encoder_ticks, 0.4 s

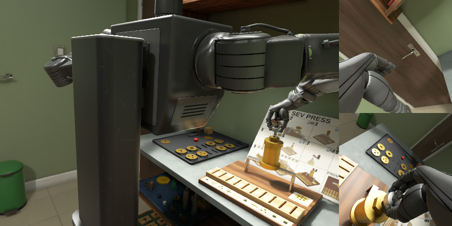R joints 99 40 -111 97 120 -45 -44, 504 -80 1075, 0 -2 -100, 8 100 -2, 21, tips 12 22 104, 20 55 106, 5 56 105, -8 34 51, -17 33 46. L joints 116 130 -84 117 77 -64 10, 293 609 1241, 31 14 -94, -85 -40 -34, 81, tips 13 10 103, 18 -89 104, 3 -90 105, -11 -90 102, -24 -88 86. Torso joints 842. Base. Camera -291 -459 1304, 60 76 -24, 79 -61 6
3175,2503,782,3146,3414,1537,1547,21,12,22,104,20,55,106,5,56,105,-8,34,51,-17,33,46,3364,3523,1090,3380,2921,1319,2164,81,13,10,103,18,-89,104,3,-90,105,-11,-90,102,-24,-88,86,842,0,0,2048

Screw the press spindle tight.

3315,2488,604,3331,2849,1690,2534,6,14,36,100,18,45,103,5,49,102,-8,34,49,-17,33,44,3364,3523,1088,3382,2918,1321,2166,81,13,10,103,18,-89,104,3,-90,105,-11,-90,102,-24,-88,86,843,0,0,2048
